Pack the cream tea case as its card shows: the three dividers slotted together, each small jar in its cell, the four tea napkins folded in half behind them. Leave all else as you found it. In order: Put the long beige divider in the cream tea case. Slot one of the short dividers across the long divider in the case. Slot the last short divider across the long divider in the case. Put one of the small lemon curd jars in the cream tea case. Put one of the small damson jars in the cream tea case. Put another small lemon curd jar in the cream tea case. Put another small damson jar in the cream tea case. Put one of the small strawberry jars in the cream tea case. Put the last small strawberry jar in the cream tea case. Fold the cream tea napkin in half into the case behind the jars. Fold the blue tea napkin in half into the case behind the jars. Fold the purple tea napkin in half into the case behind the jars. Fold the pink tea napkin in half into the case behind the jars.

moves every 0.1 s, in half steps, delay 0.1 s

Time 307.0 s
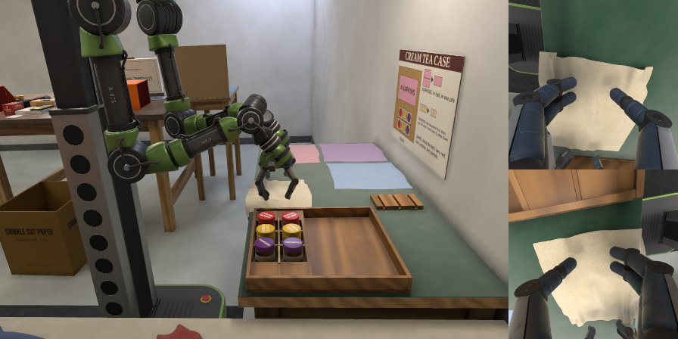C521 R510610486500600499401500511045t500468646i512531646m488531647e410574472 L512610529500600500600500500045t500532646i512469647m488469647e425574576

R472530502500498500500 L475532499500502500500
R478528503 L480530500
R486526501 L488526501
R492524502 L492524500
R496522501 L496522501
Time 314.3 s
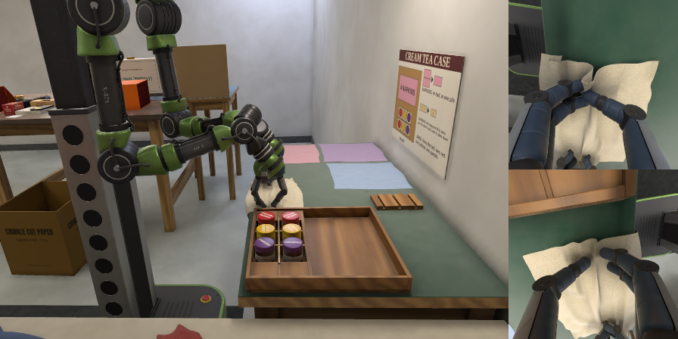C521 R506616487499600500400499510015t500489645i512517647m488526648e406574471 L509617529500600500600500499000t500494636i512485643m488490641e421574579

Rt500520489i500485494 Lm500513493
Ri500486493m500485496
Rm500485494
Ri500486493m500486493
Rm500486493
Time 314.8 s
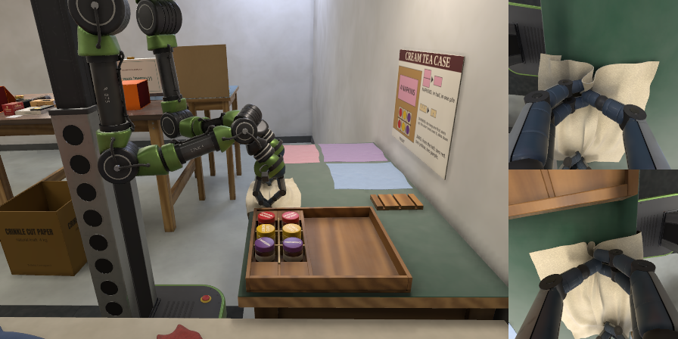C521 R506617487500600499400500510000t500503639i512509643m488511644e406574471 L509617529500600500600500499000t500494636i512485643m488490641e421574579

Rm500486493
Ri500486493m500486493
hold
Rm500486493
Ri500486493
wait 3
R498506498 L498502502
R498502498 L498498502
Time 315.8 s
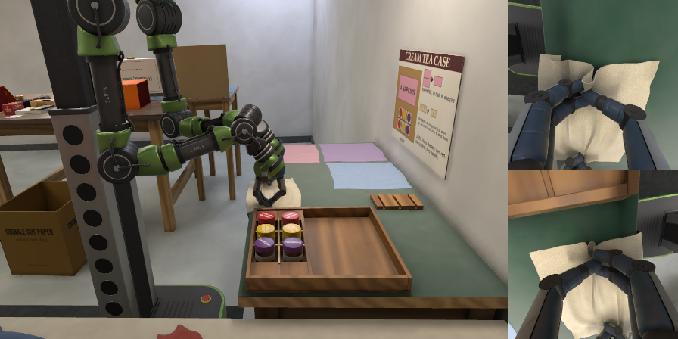C521 R506617487500600499400500510000t500502639i512508643m488507642e406574471 L509617529500600500600500499000t500494636i512485643m488490641e421574579

R498496498 L498494502
R500492498m500486493 L498490500m500513493
R498488498i500486493 L498486500m500513493
R498486500 L498486500
R498490500i500486493 L498490500i500514494m500513493
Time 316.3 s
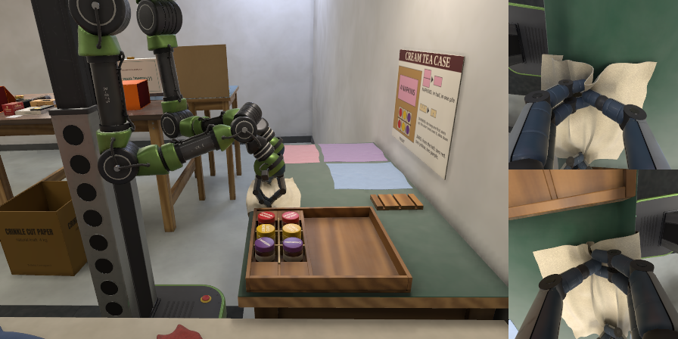C521 R506615487500600499400500510000t500502639i512506642m488506642e406574471 L509615529500600500600500499000t500494636i512485643m488491640e421574579

hold
hold
Lm500513493
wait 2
R498494500 L500494500
R498486500 L498486500
R498478500 L498478500
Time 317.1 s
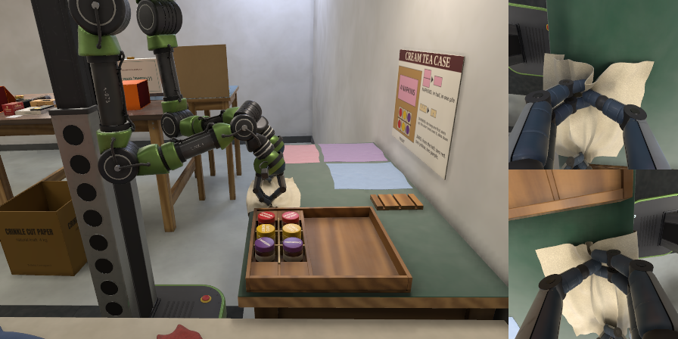C521 R506614487500600499401500510000t500502639i512506642m488506642e406574471 L509614529500600500600500499000t500495637i512486643m488492640e422574578

R498476500 L498476500
R498476500 L498476500
R498476500 L498478500
R498484500 L500482500
hold
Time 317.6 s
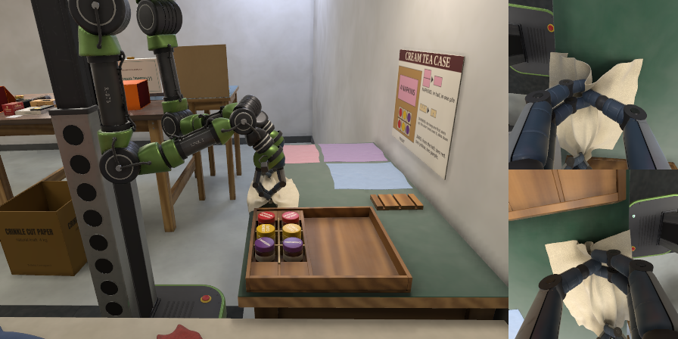C521 R506609487500600499400500510000t500502639i512506642m488506642e407574471 L509609529500600500600500499000t500495637i512486643m488492640e422574578

hold
hold
hold
R500490500 L498492500
R500480500 L498482500
R502466502500502500500 L500466500500498500500
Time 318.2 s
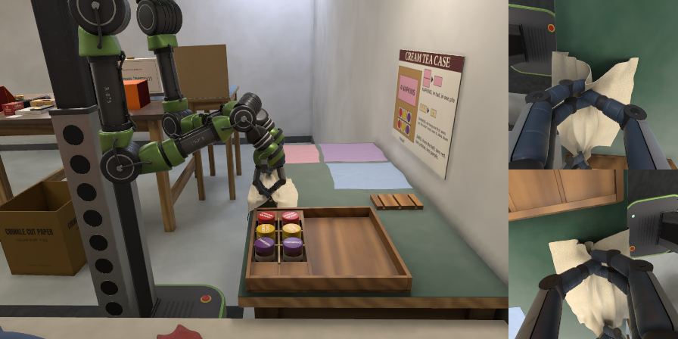C521 R506607487500600499400500510000t500502639i512506642m488506642e407574471 L509607529500600500600500499000t500495637i512486643m488492640e423574577

R502456502500504500500 L502456502500496500500
R502450502 L502450502
R502446500500504500500 L502448502500496500500
R502446500500504500500 L504446499500496500500
R506446501500504500500i500486492m500486492 L506446501500496500500
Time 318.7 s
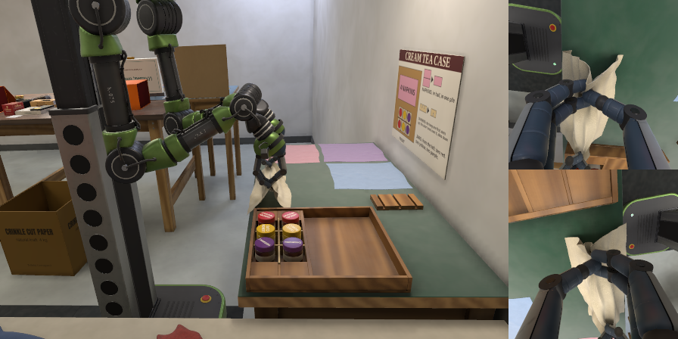C521 R507599487500600499401500512000t500502639i512506642m488506642e411574472 L509599529500600500600500501000t500495637i512486643m488492640e425574576

R510446500500504500500 L510446500500496500500
R516448501 L516446501
R529446500 L527446500500498500500
R539446500498502500500 L538446498500498500500
R549446500 L549446498
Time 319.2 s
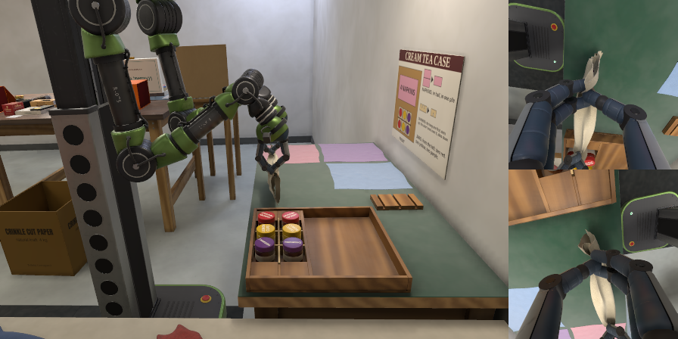C521 R510588487500600500401500514000t500502639i512505642m488505642e418574474 L512588529500600500600500503000t500495637i512486643m488492640e431573572

R557448500 L557448498
R563452499 L561452499
R567458498 L567458498
R573466497 L573466497
R579472498 L579472498
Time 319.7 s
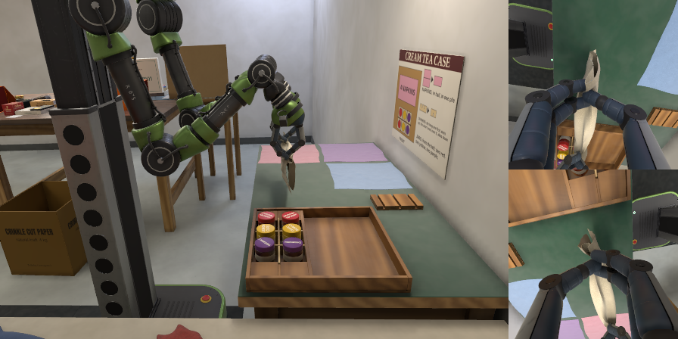C521 R523577487500600499401500515000t500502639i512505642m488505642e437571477 L525577529500600500600500504000t500495637i512486643m488492640e446568565

R585482498 L585482496
R589488497 L589488497
R591494497 L591494497
R591496495 L591496497
R591498495 L591498497
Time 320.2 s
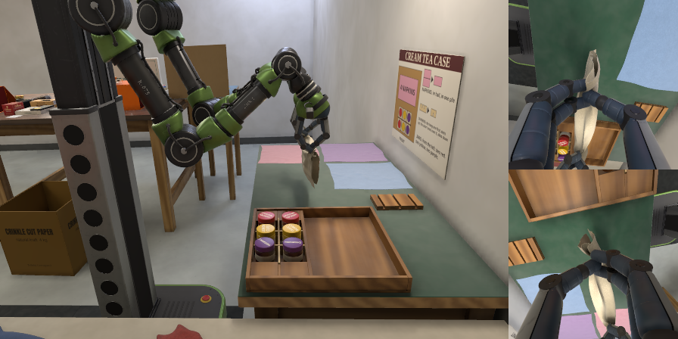C521 R539574486499600499401499515000t500502639i512505642m488505642e450566478 L541574528500600500600500503000t500495637i512486643m488492640e457562561

R591498497 L591498495
R589498497 L591496497
R589496497502500498500 L589496495
R581496497 L581498497
R571496497 L571498497m500513492
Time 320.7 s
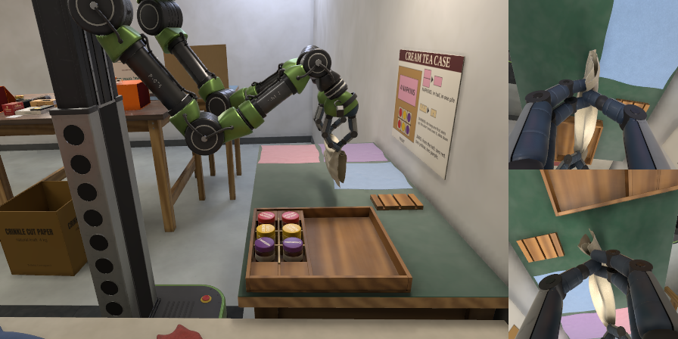C521 R557574485499600499401499515000t500502639i512505642m488505642e464558479 L560574527499600500600501504000t500495637i512486643m488492640e470554558

R555498499 L555498499
R538498498 L539498500
R522500499
L508500500
hold
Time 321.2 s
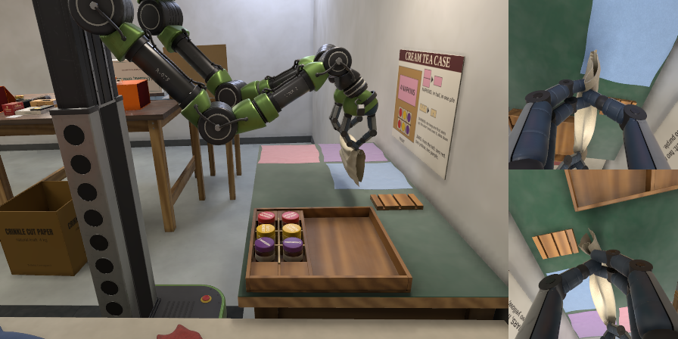C521 R569573485500600499401500515000t500502639i512505642m488505642e472552479 L571573526500600500600500504000t500495637i512486643m488492640e477547557

hold
hold
hold
hold
hold
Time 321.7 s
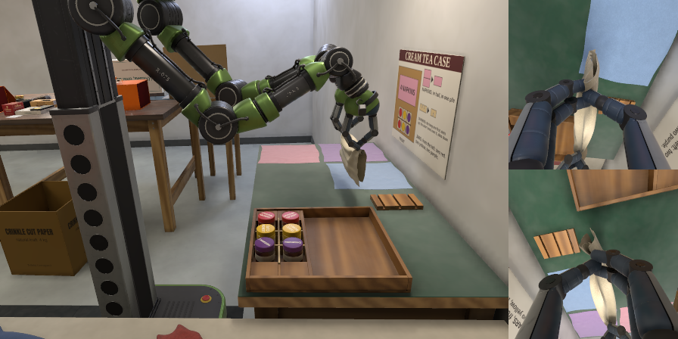C521 R569573485500600499401500515000t500502639i512505642m488505642e472552479 L571573526500600500600500504000t500495637i512486643m488492640e478546557

hold
hold
hold
hold
B501496500
B503488500
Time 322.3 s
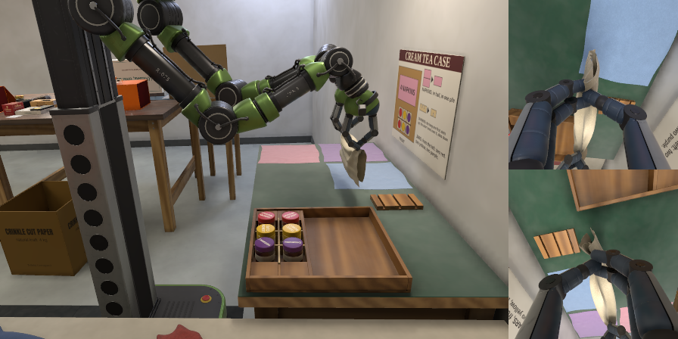C521 R569573485500600499401500515000t500502639i512505642m488505642e472552479 L571573526500600500600500504000t500495637i512486643m488492640e478547557

B507477499
B510466499
B513456498
L500502492 B515448498
B516443498
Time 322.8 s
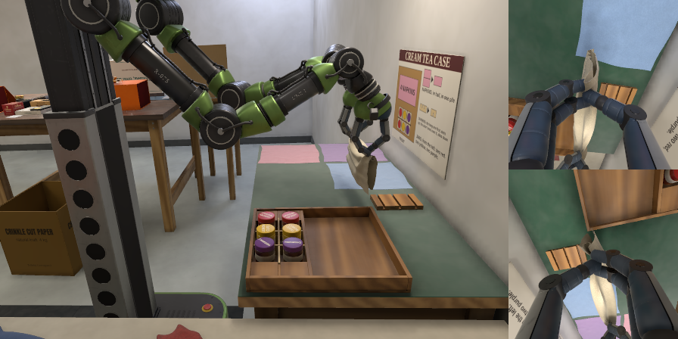C521 R574573464500600499401500515000t500502639i512505642m488505642e477552459 L576573506500600500600500503000t500495637i512486643m488492640e483546537

B517439498
B518436498
B519436498
B518438498
B517442498
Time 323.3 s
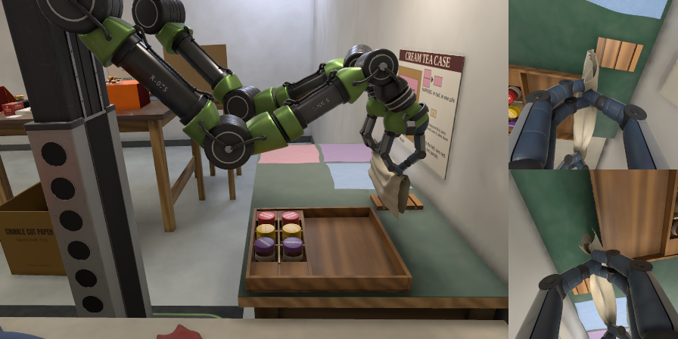C521 R581573433500600499401500516000t500502639i512505642m488505642e483552431 L583573474500600500600500502000t500495637i512486643m488492640e489547509

B515448498
B513455498
B510464499
B507475499
B504486499
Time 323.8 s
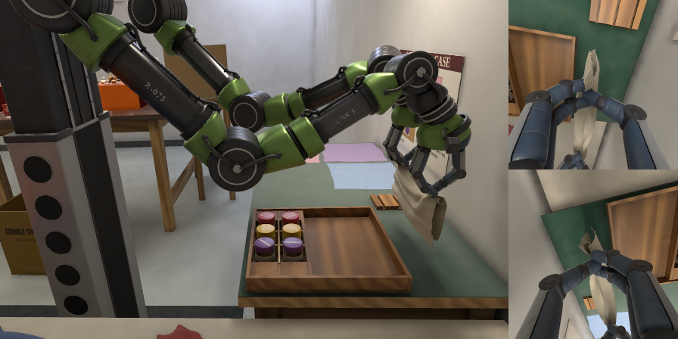C521 R586574406500600500401500516000t500502639i512505642m488505642e489552404 L589573448500600500600500502000t500495637i512486643m488492640e495547482

hold
hold
hold
hold
hold
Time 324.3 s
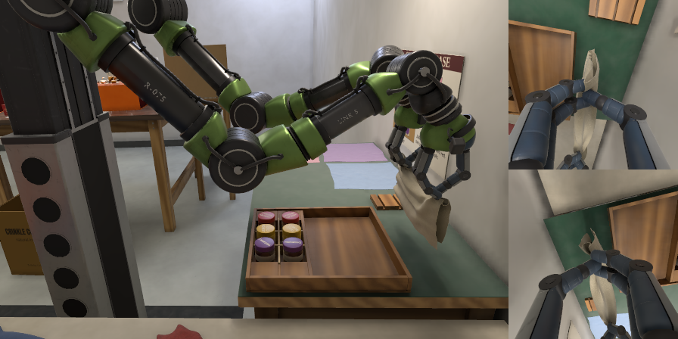C521 R586573405500600499401500517000t500502639i512505642m488505642e489552401 L589573447500600500600500502000t500495637i512486643m488492640e496547479

hold
hold
hold
hold
hold
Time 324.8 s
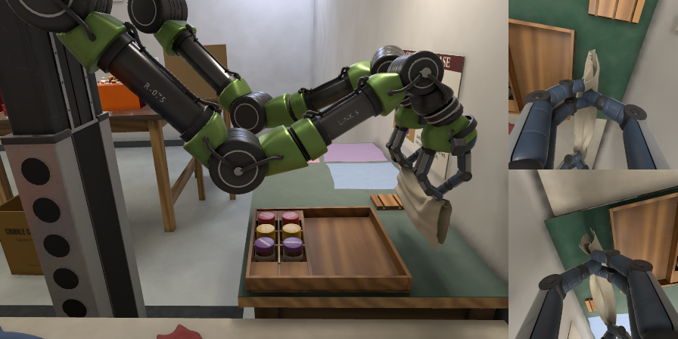C521 R587573404500600499401500517000t500502639i512505642m488505642e489552401 L589573446500600500600500502000t500495637i512486643m488492640e496546479

hold
R498500500
hold
hold
R496510501 L497510503
R496520501 L494520501
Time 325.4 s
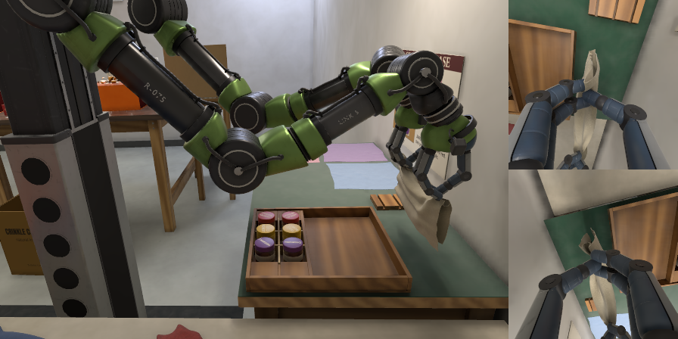C521 R587573405500600499401500517000t500502639i512505642m488505642e489552401 L589573446500600500600500502000t500495637i512486643m488492640e496547479

R494534501 L492536502
R492546500500498500500 L490546500500498500500
R490554500 L490552500
R488558501 L488556501
R486556501 L482558500
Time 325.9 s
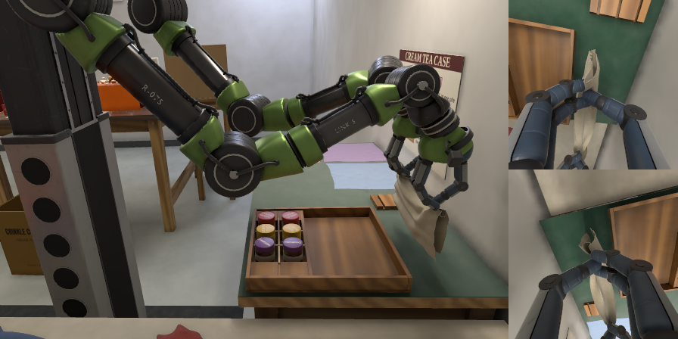C521 R586580405500600499401500516000t500502639i512505642m488505642e487554400 L588580446500600500600500502000t500495637i512486643m488492640e494549479

R478556501 L476556501
R467550501 L467550501500498500500
R459544500500498498500 L460542502
R451534502 L449534503
R446528503 L446528503
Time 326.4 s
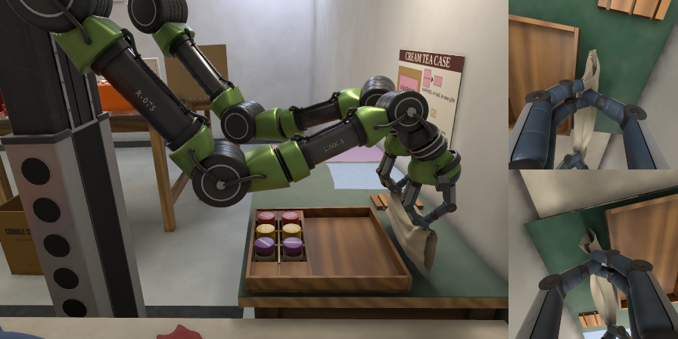C521 R582590405500600499401500516000t500502639i512505642m488505642e481558400 L584590446500600500600500503000t500495637i512486643m488492640e489553481

R444522504500500500500 L442524504
R442520504 L442522504
R442520504 L442520504
R441520502 L442520504
R441522502 L442520504
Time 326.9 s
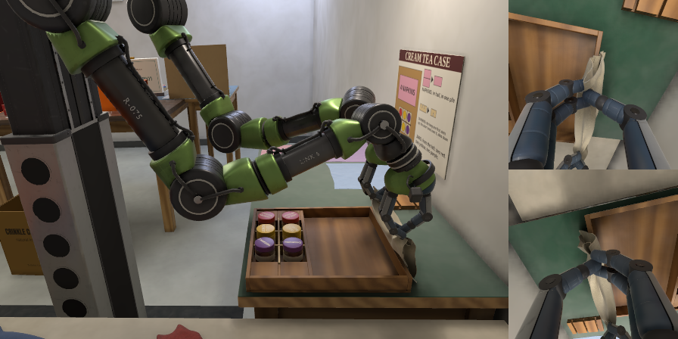C521 R571595405501600499401501515000t500502639i512505642m488505642e470564400 L573595447500600500600500503000t500495637i512486643m488492640e479560483

R441522502 L442522504500500500500
R442522504 L442522504
R444522504 L444522504
R447524503 L447524503
R451524502 L451524502
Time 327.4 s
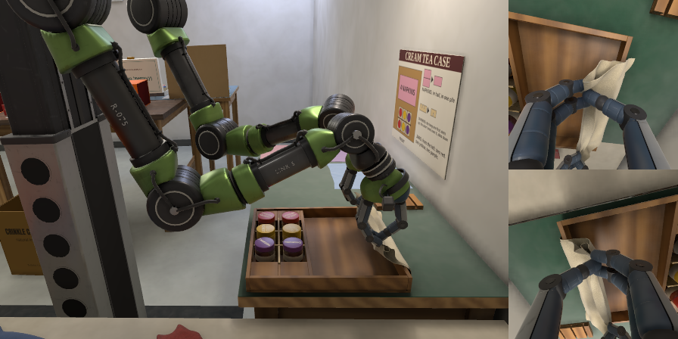C521 R558599406501600499401501515000t500502639i512505642m488505642e457570399 L561599448500600500600500504000t500495637i512486643m488492640e468566487

R456524503 L456524503
R460522502 L460522502
R462524502 L460524504
R464524502 L462524504
R464526502 L464526504
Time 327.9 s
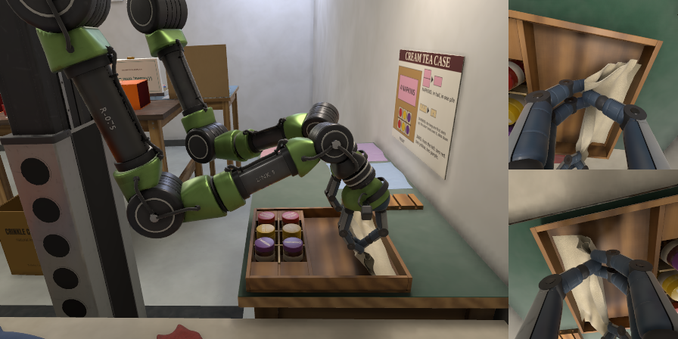C521 R550604406500600499401501515000t500502639i512505642m488505642e449572398 L552604448500600500600500503000t500495637i512486643m488492640e461569490

R464526502 L464526502
R464526502 L465526501
R464526502 L466526503
R465526501 L464528504
R465526501 L466526503
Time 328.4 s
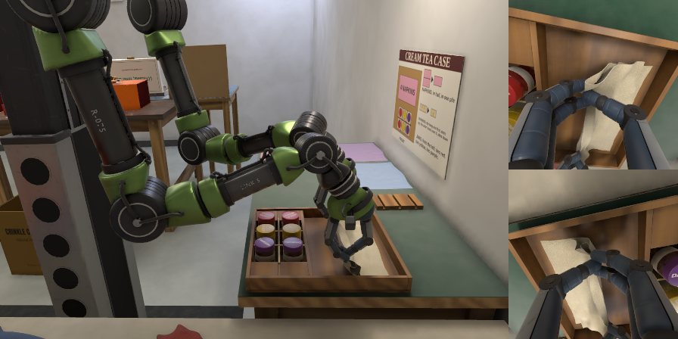C521 R544608406500600499401501515000t500502639i512505642m488505642e443573397 L546608448500600500600500503000t500495637i512486643m488492640e456571492

R470524502 L468524503
R474520503 L474520501
R482514502
hold
hold
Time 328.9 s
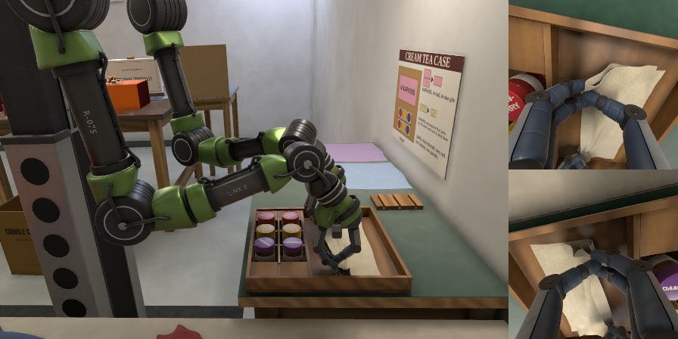C521 R539612406500600499401500515000t500502639i512505642m488505642e437574396 L541613449500600500600500503000t500495637i512486643m488492640e451572494

hold
hold
Rt500473507i500515505m500517506 Lt500528510i500493504m500485508
Rt500469507m500521506 Lt500533510i500491504m500482508
Rt500475506m500518505 Lt500536510i500489505m500484507
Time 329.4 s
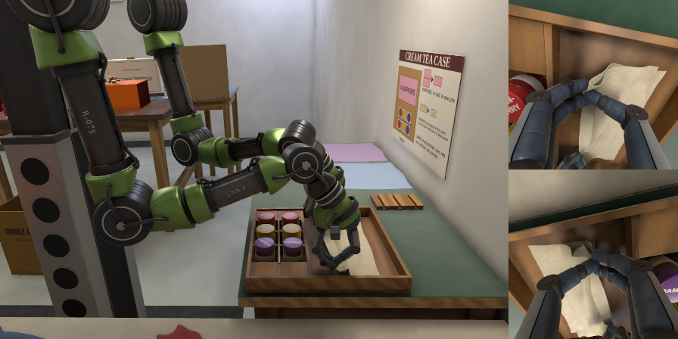C521 R538613406500600499401500515000t500493642i512509644m488510644e437574396 L541613449500600500600500503001t500505641i512485645m488488643e451572495

Rt500492501m500506501 Lt500514502i500496501m500495501
Rt500501500i500503500 Lt500499499i500501499m500501499
Rt500503500m500498499 Lt500493499i500502499
hold
Lm500501500
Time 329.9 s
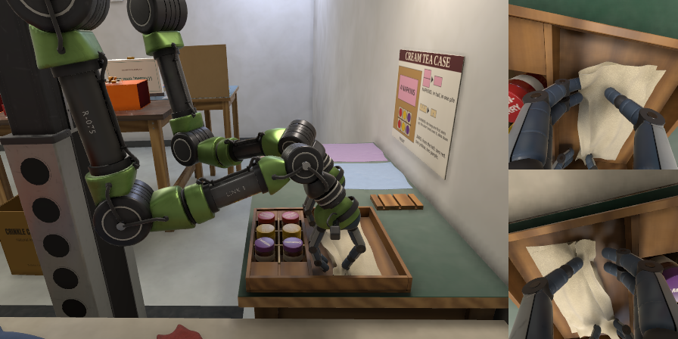C521 R538613406500600499401500515026t500478646i512520646m488521647e437574396 L541613449500600500600500503027t500523646i512479647m488479646e451572495

R496498501 L494500501
R490494502 L490494500t500500499
R484488501 L484490501
R482484502 L482484502
R480480502 L480480502
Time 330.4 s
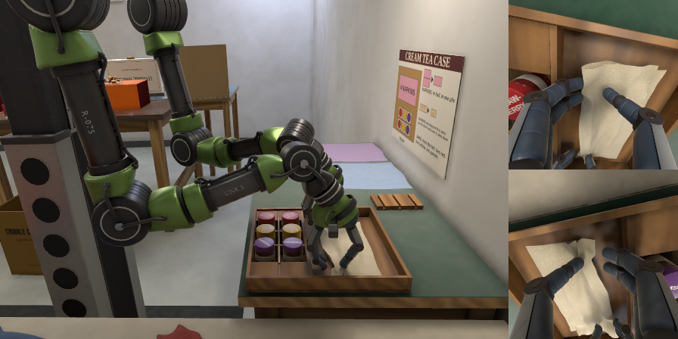C521 R537611406500600499401501515025t500478646i512520646m488521646e435574396 L539611449500600500600500503025t500522645i512479647m488480646e450573495

R480476502 L480474502
R482470502 L480470502
R484466501 L484466501
R490460500 L490460500
R496450501 L496450501
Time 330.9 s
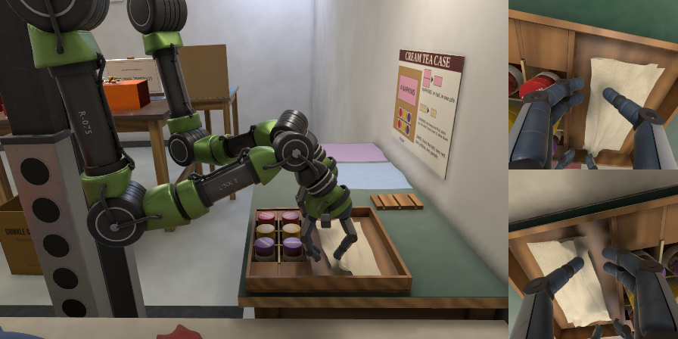C521 R534606407501600499401501515025t500478646i512520646m488521646e434574396 L536606449500600500600500503025t500522645i512479647m488480646e449573496

R504440501 L504440499
R515430501 L514430499
R526428499 L527428500
R538430498 L539430500
R545438499 L545438499
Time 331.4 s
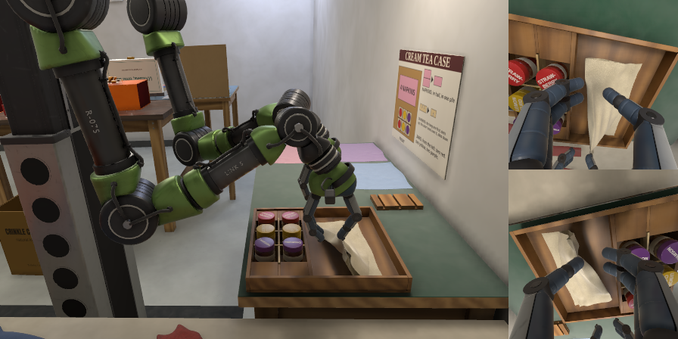C521 R536593407500600499401501515025t500478646i512520646m488521646e439574397 L538593449500600500600500503025t500522645i512479647m488480646e453572493

R545448499 L547448498
R539458500 L540460498
R531470500 L531470500
R520480500 L518480498
L508490500
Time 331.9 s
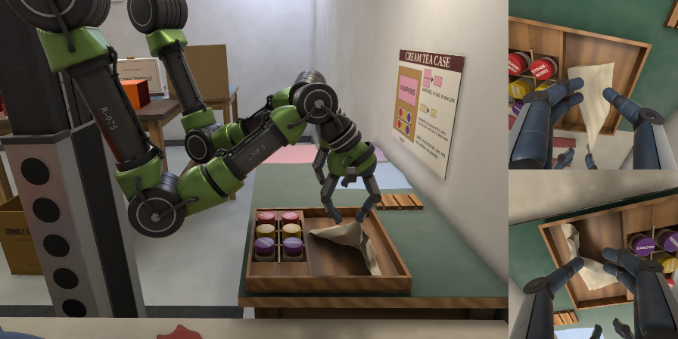C521 R545584406500600499401500515025t500478646i512520646m488521646e452571399 L547584448500600500600500503025t500522645i512479647m488480646e463569488

hold
hold
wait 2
R498502500502500502500t500504500i500496500m500496500 L498508498500498500500
Rt500505500 L493518495500494500500
R496506499506500501500t500505500i500496500m500496500 L490534490500490500500
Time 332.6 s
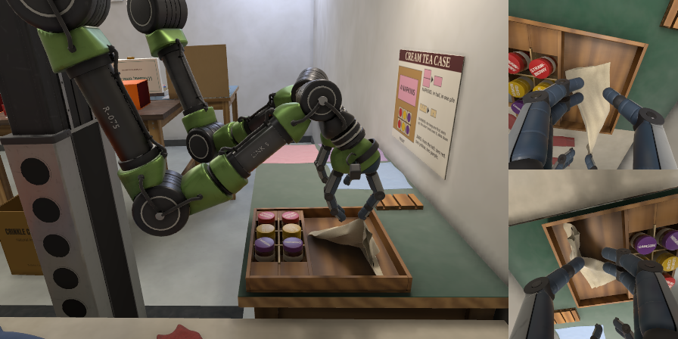C521 R545583406500600500401500515022t500480646i512519646m488519646e454571399 L548584448500600500600500504025t500522645i512479647m488480646e464568488

R496506499509502502500t500505500i500495500m500495500 L485548485500486500500
R496508499511502502500t500501500i500500501m500500501 L482558481500484500500
R496510499511502504500t500506498i500496499m500496499 L479566480500482498500
R496510499513502503500t500501500i500498500m500497500 L477568480500480498500
R496512499513502503500t500506498i500495498m500495498 L479570478500480498500
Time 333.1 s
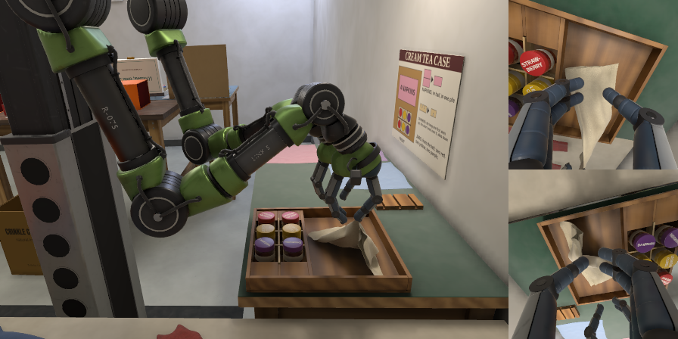C521 R545585406498600507401497516009t500487645i512514646m488514646e453571398 L544595444500600500599500515025t500522645i512479647m488480646e460569488

R496510499513502503500t500509496i500493497m500493497 L479568480500480500500
R496510499513502503500t500498501i500500501m500500501 L480566482500482500500
R495510497513502503500t500495502 L485556485500486500500
R494512499513502505500m500503502 L487548488500488500500
R494512499513502505500 L490540492
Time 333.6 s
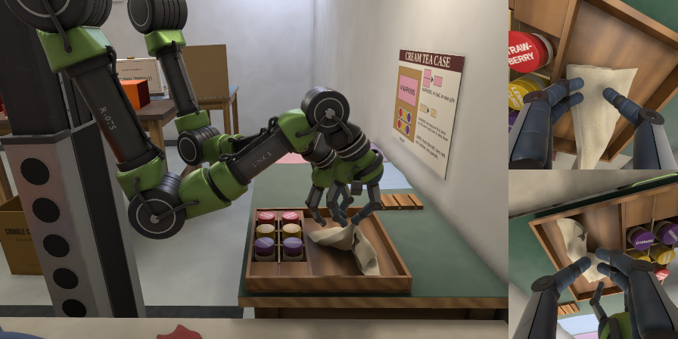C521 R544587406495599516402493517009t500487645i512512647m488512647e453571396 L541607441500600500596500527025t500522645i512479647m488480646e457570488

R496512499513502503500i500501500 L493534495
R496510499513500503500 L495532497
R496508499511500502500 L498530498
R496506499509500502500 L498530500
R496506501 L498526500
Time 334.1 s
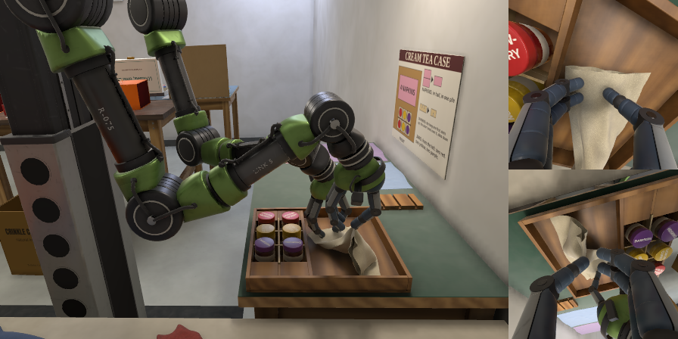C521 R544588406493597523402489517010t500486645i512513647m488513647e453571395 L540613440500600500596500529025t500522645i512479647m488480646e456570488

L498518500
R498502500502500500500
R498502500
hold
hold
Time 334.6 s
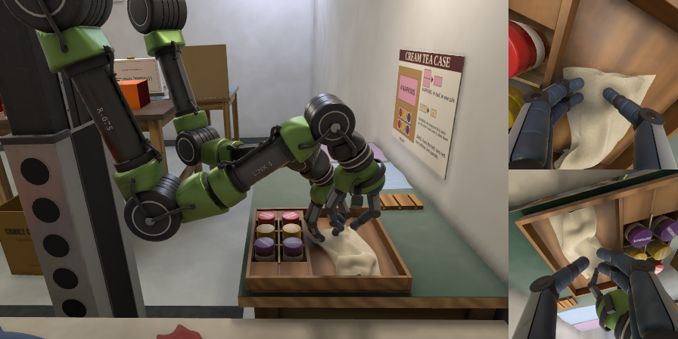C521 R544589406493596526402488517010t500486645i512513647m488513647e453571395 L540615440500600500596500529025t500522645i512479646m488480646e456570488

hold
R498500502498500500500t500492500i500508500m500509500 L499506506500502500500
Rt500483500i500516500m500517500 L502506510500506500500
R501498504496500499500t500484500i500517500m500517500 L503506516500508498500t500499501
R501498504494500499500t500489500 L504506520500510498500
R501496504491500498500 L503506522500512498500
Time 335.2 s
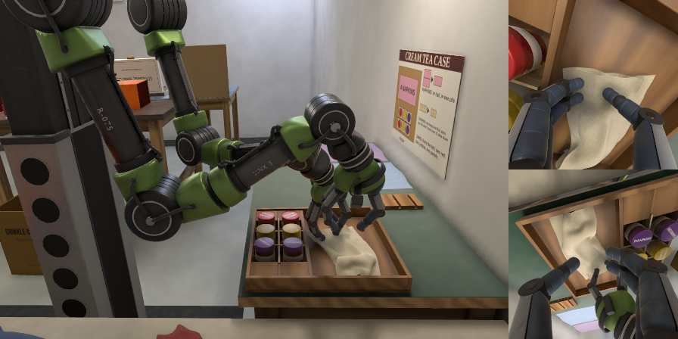C521 R544589406493597524402489517040t500471646i512528647m488528647e453571395 L541615441500600500597500526024t500521645i512479646m488480646e456570489

R501496504491500498500 L503508522500512500500
R501496506491500496500 L503508522500512500500
R501496506489500496500 L503508522500512500500t500502500
R501496506489498496500 L503508522500512500500
R501496506489498496500 L503508522500512500500i500500501
